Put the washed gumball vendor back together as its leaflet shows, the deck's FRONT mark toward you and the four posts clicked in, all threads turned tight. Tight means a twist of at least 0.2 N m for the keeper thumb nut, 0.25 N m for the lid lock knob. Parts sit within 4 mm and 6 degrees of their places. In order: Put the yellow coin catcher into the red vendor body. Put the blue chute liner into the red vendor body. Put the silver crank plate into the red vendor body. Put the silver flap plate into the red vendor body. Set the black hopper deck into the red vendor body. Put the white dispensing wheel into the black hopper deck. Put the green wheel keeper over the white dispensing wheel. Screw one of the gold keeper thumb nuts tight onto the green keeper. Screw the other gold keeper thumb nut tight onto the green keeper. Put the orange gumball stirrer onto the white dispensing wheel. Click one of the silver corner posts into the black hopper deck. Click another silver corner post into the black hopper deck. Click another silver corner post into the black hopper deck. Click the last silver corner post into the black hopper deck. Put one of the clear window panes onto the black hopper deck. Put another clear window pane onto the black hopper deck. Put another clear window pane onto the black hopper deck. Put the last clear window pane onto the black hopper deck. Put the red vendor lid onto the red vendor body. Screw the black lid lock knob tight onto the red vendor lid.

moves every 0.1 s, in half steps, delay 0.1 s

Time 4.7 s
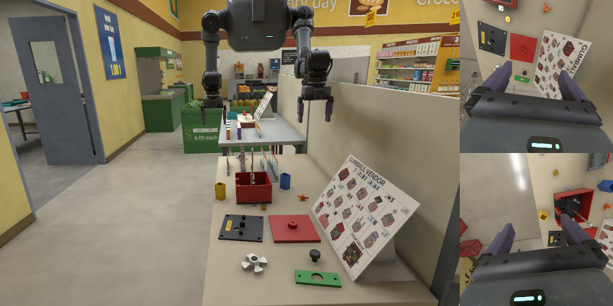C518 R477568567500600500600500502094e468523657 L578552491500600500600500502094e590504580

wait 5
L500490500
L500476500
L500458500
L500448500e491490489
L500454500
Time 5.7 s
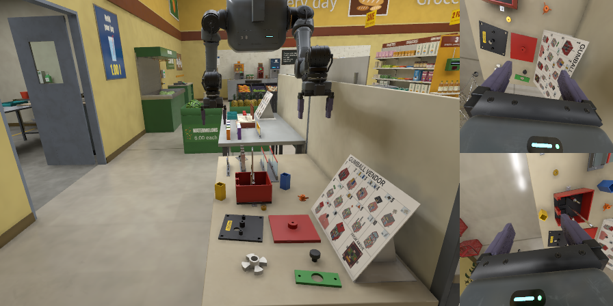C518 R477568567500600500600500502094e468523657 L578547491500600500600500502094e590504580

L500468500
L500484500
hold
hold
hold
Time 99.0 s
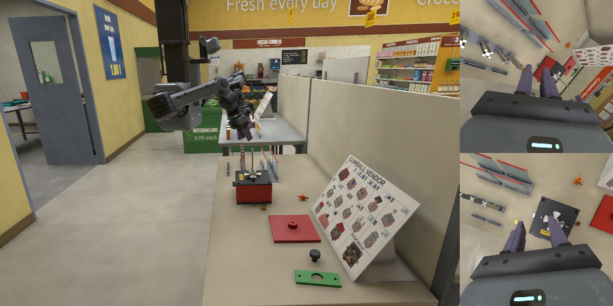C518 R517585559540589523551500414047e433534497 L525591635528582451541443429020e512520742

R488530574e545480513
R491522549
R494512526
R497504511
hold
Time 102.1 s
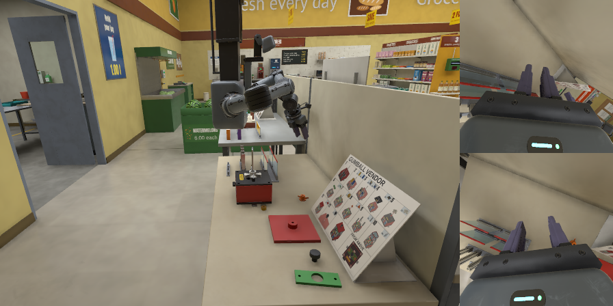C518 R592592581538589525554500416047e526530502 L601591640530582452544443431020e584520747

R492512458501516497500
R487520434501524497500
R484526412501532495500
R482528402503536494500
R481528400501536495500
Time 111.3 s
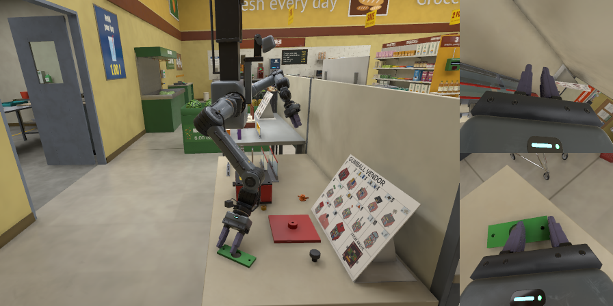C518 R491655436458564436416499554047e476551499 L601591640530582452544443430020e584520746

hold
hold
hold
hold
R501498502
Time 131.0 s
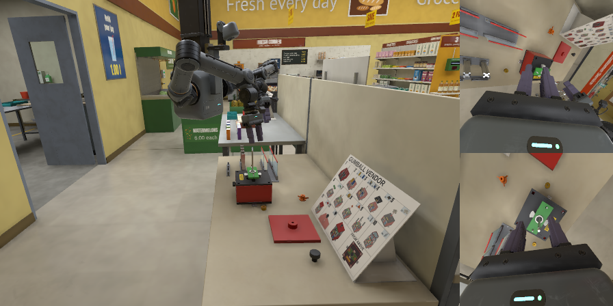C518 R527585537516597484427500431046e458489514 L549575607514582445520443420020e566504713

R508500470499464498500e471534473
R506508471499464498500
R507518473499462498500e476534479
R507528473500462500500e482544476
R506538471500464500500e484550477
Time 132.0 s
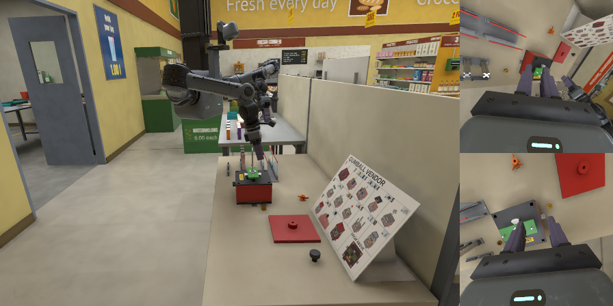C518 R531601521525597499495500400046e447512501 L549575607514582445520443420020e566504713

R505558472500462500500
R506558474501462497500e500540493
R506560474501464497500e503540494
R503568473499464498500
R504574475499466498500
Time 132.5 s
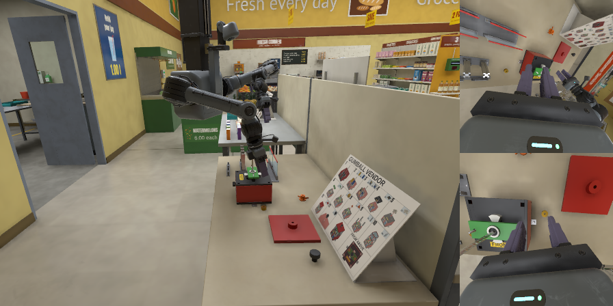C518 R533616514524597508527501404046e448521500 L549575607514582445520443420020e566504713

R504582479500474500500e523544500
R504590486500482500500e526552501
R501582495499490498500
R499556498499496498500
R499530498
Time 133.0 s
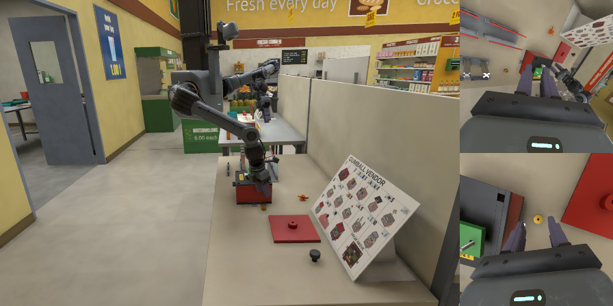C518 R534641509523597513548500412046e455533501 L549575607514582445520443420020e566504713

hold
R500502500
hold
hold
hold
hold
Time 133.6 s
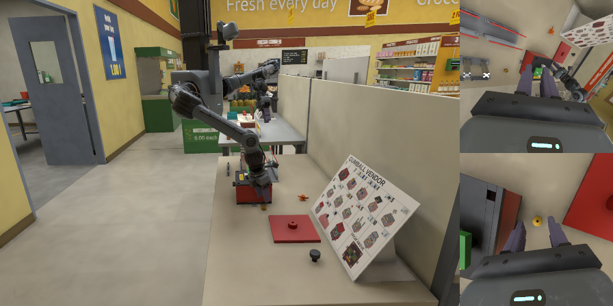C518 R534643509523597512548500413046e456534501 L549575607514582445520443420020e566504713

hold
R500512500
R500528500
R500544500
R502548499
R500540500
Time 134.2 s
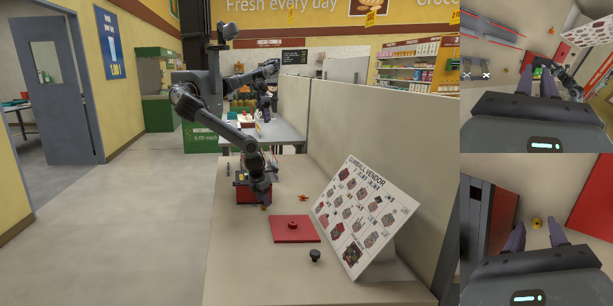C518 R534651509523597513548500413046e457537502 L549575607514582445520443420020e566504713

R500528500
R500514500
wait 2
R499500498500500500460
R500500500500500500460
R500500500500500500460
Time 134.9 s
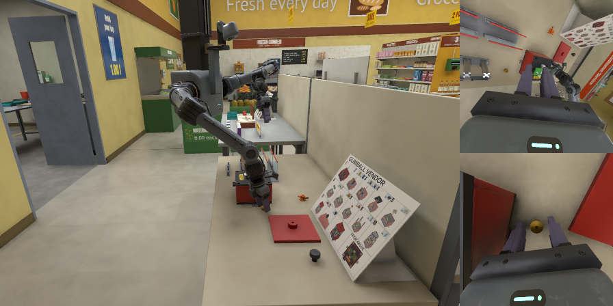C518 R534656509523597512548500413046e460541503 L549575607514582445520443420020e566504713

hold
R500500500500500500465
hold
hold
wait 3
R496478498
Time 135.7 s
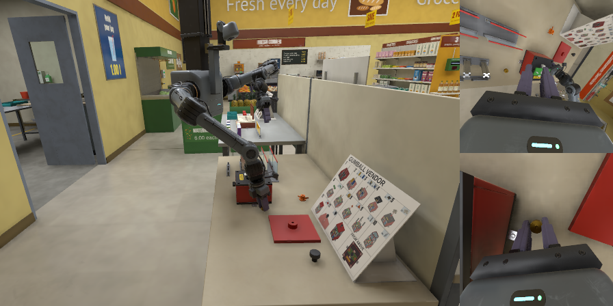C518 R534656509523597512548500413025e460541503 L549575607514582445520443420020e566504713

R492454498500498500500
R491428501500494500500
R490408506501492502500
R491396512501490502500
R491394521500486500500e470448496
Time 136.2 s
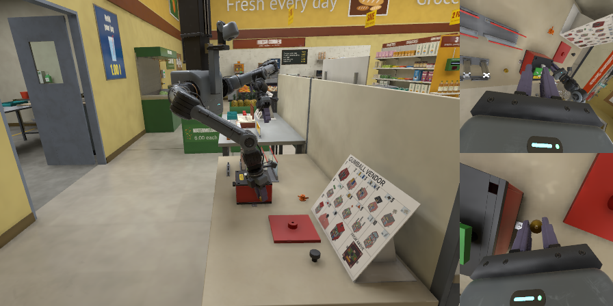C518 R532641509522597513552500414025e453533500 L549575607514582445520443420020e566504713

R489400529501480502500e476450498
R485408539501474502500e479458500
R483430547500468500500e485466502
R479454551501464502500
R480474553501462502500
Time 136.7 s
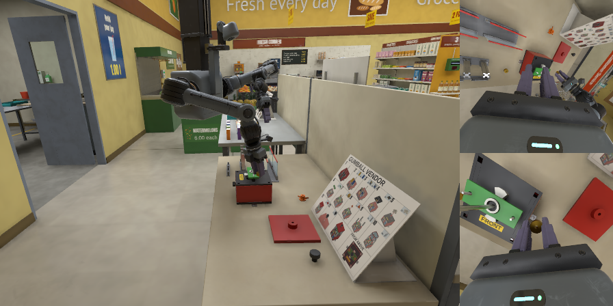C518 R527614519519597518571499430025e445520500 L549575607513582445520443420020e566504713

R483488551500464500500
R486496540500472500500
R490498527503480501500
R494500513
R498500504500498500500
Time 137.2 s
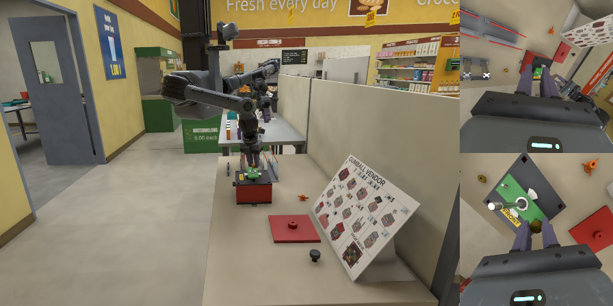C518 R524611530513596523587500450025e446518500 L549575607514582445520443420020e566504713

hold
hold
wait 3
R500506500
R500514500
R500522500
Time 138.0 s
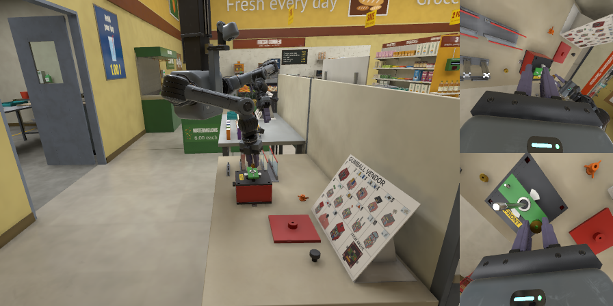C518 R523612530513596523587500451025e446518500 L549575607514582445520443420020e566504713

R501526497
R501524497
R500522500
R501520502
R500518500
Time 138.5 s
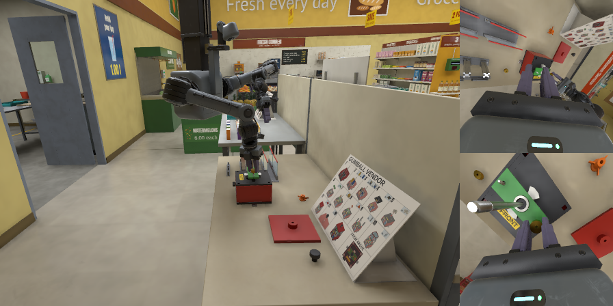C518 R523619530513596523587500451025e448522500 L549575607514582445520443420020e566504713

R500516500
R500512500
hold
hold
R500506500499512498500
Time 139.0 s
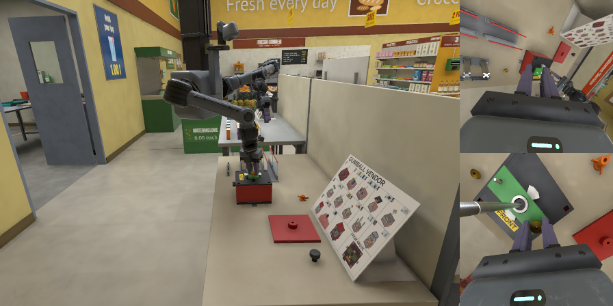C518 R523621530513596523587500451025e448523500 L549575607514582445520443420020e566504713

R500506500499522498500
R502506499500526500500
R502506499500530500500
R502506499500530500500e496500500
R502506499500526500510
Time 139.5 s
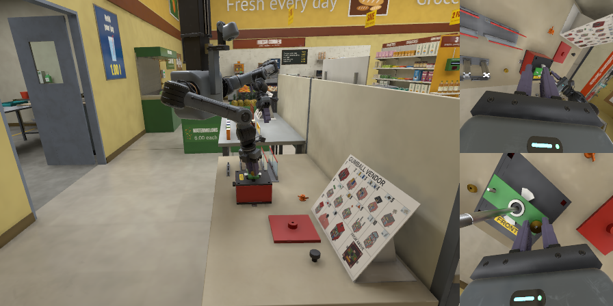C518 R524621530518596520574500433025e446524499 L549575607513582445520443420020e566504713

R500506500498516501505
hold
hold
R500506500500500500500
hold
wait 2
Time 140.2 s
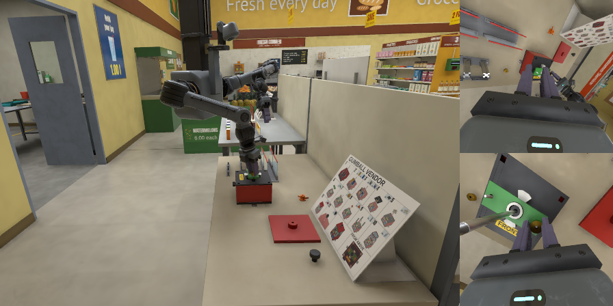C518 R524621530519597518568500427025e445523499 L549575607514582445520443420020e566504713

hold
R496498505
R488498507
R481500495
R472502484
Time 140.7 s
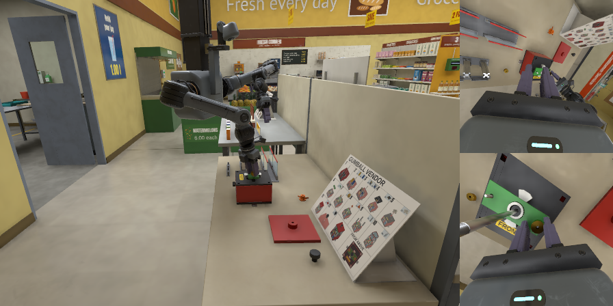C518 R523622530520597517568499426031e443524499 L550575607514582445520443420020e566504713

R483502478
R508502482
R538500510
R552498537
R534498538
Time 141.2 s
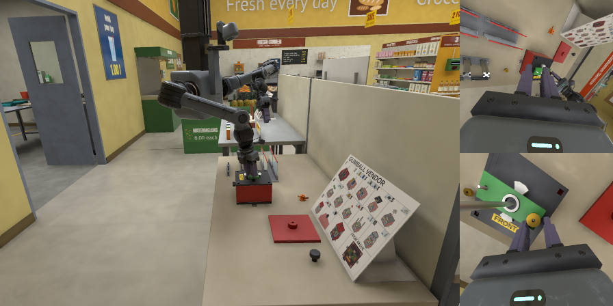C518 R523622528518597518568500427030e445524499 L549575607513582445520443420020e566504713

R500498523
R463500489
R449500460
R466502462
R503502477
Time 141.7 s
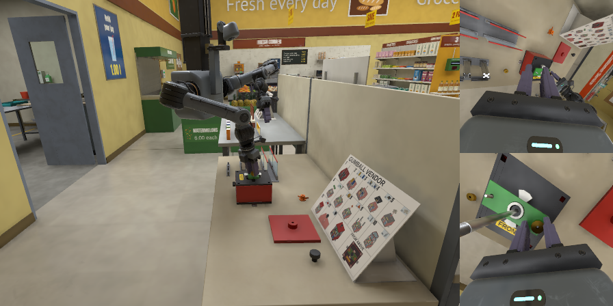C518 R521622528520597517568499426030e441525499 L549575607514582445520443420020e566504713

R537502508e537490504
R552500537e562488511
R534496538
R500496523
R464500491
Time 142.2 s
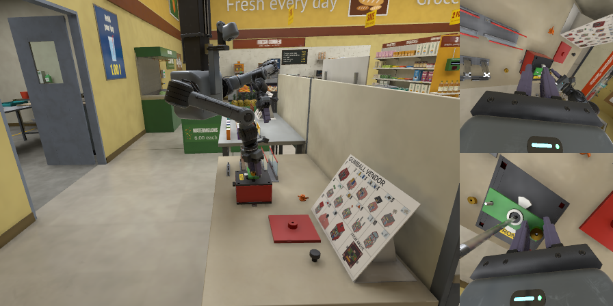C518 R527622533519597518568500427030e450523500 L549575607514582445520443420020e566504713

R450502462
R466502462
R502502476
R537500508
R552498537
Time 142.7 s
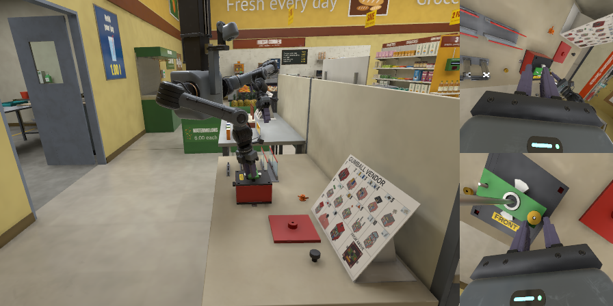C518 R521622527519597518568500427031e444524499 L549575607513582445520443420020e566504713

R535498537
R501498522
R463500492
R448500463
R466502462e462496494
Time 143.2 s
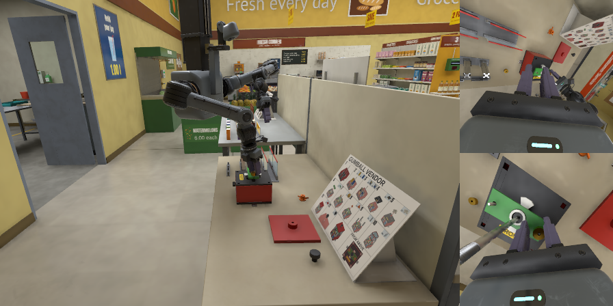C518 R525622532520596517568499426031e446524499 L550575607514582445520443420020e566504714

R500502477
R538500510
R553500539
R534498538
R499496522
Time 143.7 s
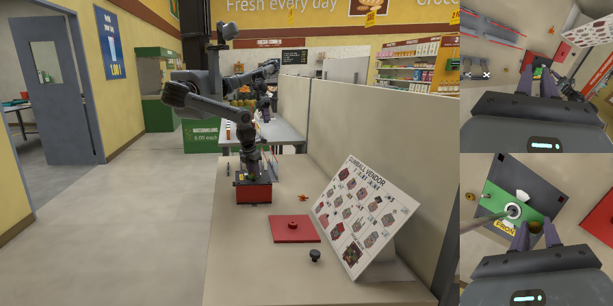C518 R527622532519597518568500427030e449524500 L549575607514582445520443420020e566504713

R462500490
R450502462
R468502461
R500502477
R536500509
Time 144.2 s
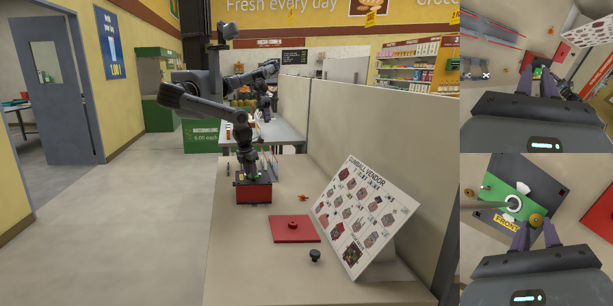C518 R520622527519597517568500426030e441525499 L549575607513582445520443420020e566504713

R552498537e562490511
R535498540
R501498522
R463500489
R448500463
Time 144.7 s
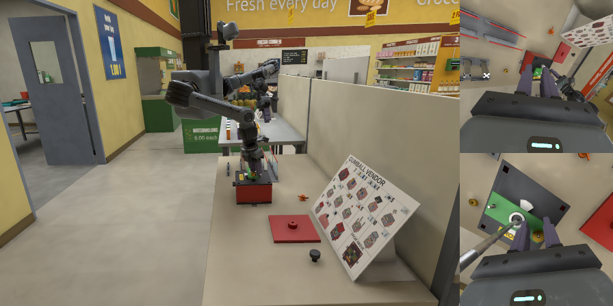C518 R526622533520597517568499427031e446524499 L550575607514582445520443420020e566504713

R467502463
R500502477
R536500509
R552498537
R534498538
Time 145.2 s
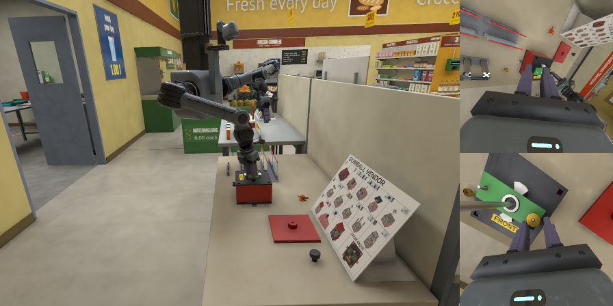C518 R522622528518597518568501427031e444524499 L549575607513582445520443420020e566504713

R501498522
R464500491
R448500463e439498491
R466502462
R501502478
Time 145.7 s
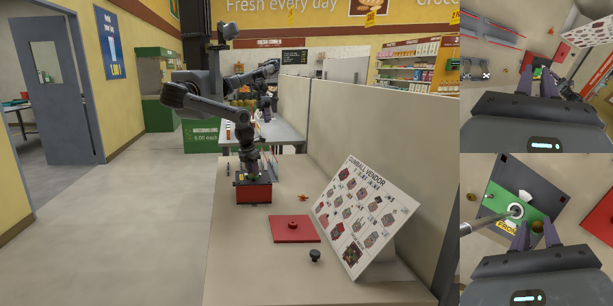C518 R522622529520596517568499426031e442524499 L550575607514582445520443420020e566504713

R538500510
R552498537
R534498538
R502496524
R478500501
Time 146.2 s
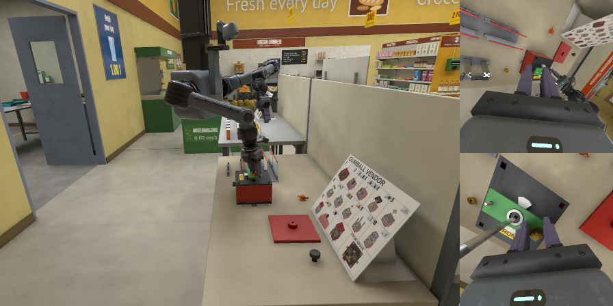C518 R527622533519597517568500427030e449524500 L549575607514582445520443420020e566504713

R470502485
R474502487
hold
hold
hold
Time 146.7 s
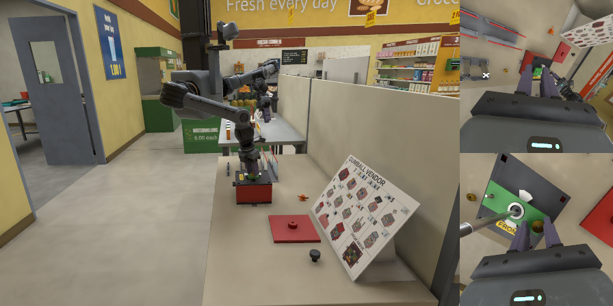C518 R523622531520596517568499426031e444524499 L549575607514582445520443420020e566504713

R482502492
R473502481
R483502478
R506502483
R537500508e542490505
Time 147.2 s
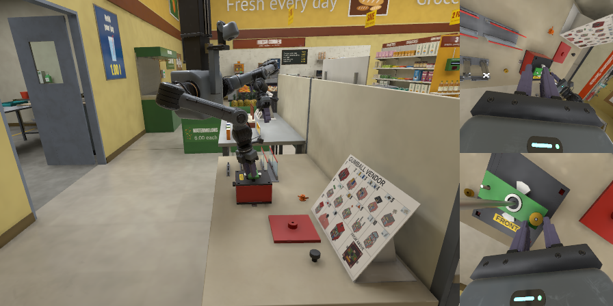C518 R520622527520597517568500426030e441525499 L549575607513582445520443420020e566504713

R552498537e558488508
R534496538
R502498524
R465500492
R448500463
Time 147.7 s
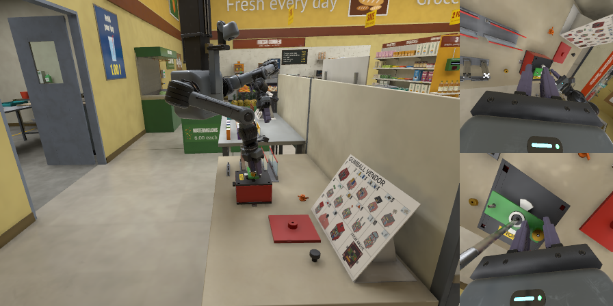C518 R526622533520597517568499427031e446524499 L550575607514582445520443420020e566504713

R465502460
R497504474
R535502508
R552500537
R536496539
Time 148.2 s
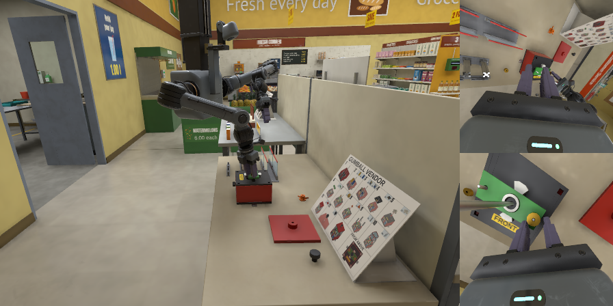C518 R524623529518597518568500427031e447524500 L549575607513582445520443420020e566504713

R505496525
R465500492e467496496
R448500463
R461502456
R496504472
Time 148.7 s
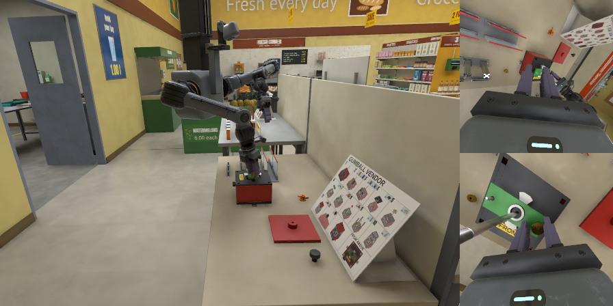C518 R521622528520596517568499427030e441524499 L550575607514582445520443420020e566504713

R536500509
R554498541
R540496541
R505496525
R465500492
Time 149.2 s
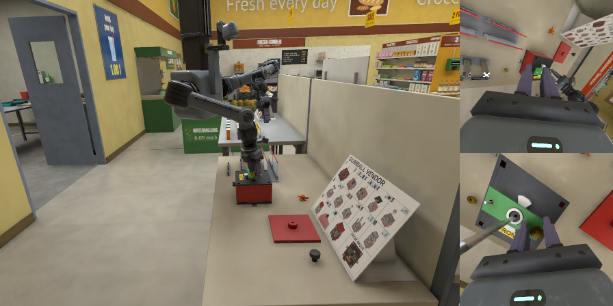C518 R527622532519597518568500427030e449524500 L549575607514582445520443420020e566504713

R448502463
R462504458
R496502472
R535500508e537490504
R553498539e562488511
